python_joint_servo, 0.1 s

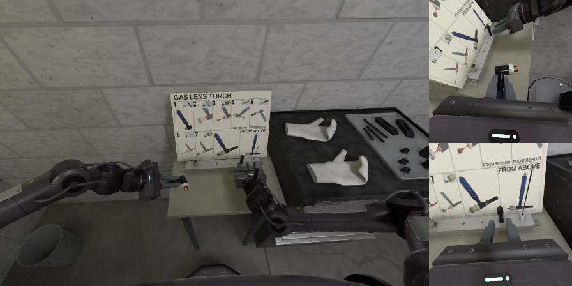R joints 46 48 -105 109 52 -51 -124, 524 -147 53, 90 3 -43, 3 -100 -2, 26. L joints 36 73 -59 122 -37 2 -140, 427 118 117, 28 -69 -66, -96 -18 -21, 13. Torso joints 802. Base. Camera 133 -3 650, 66 -4 -75, -6 -100 0
right.servo_j([0.797, 0.846, -1.827, 1.908, 0.907, -0.889, -2.171])
right.gripper.move(0.026)
left.servo_j([0.633, 1.267, -1.024, 2.136, -0.642, 0.029, -2.447])
left.gripper.move(0.013)
torso.move(0.802)
base.move(0.000, 0.000, 0.000)

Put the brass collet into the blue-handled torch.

right.servo_j([0.799, 0.836, -1.829, 1.888, 0.909, -0.883, -2.179])
left.servo_j([0.633, 1.269, -1.023, 2.138, -0.642, 0.029, -2.447])
left.gripper.move(0.000)
